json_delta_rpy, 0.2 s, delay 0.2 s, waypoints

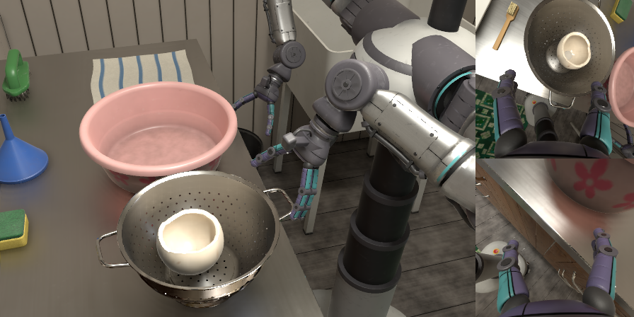R 256 -203 27, 64 42 -64, 70 -66 28, 83, tips 0 -50 96, 8 49 97, -8 49 97. L 340 212 210, 53 -2 -85, 32 -92 23, 83, tips 0 50 96, 8 -49 97, -8 -49 97. Camera 525 685 665, -21 -75 -63, -97 26 1

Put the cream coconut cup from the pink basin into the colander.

{"done": true}
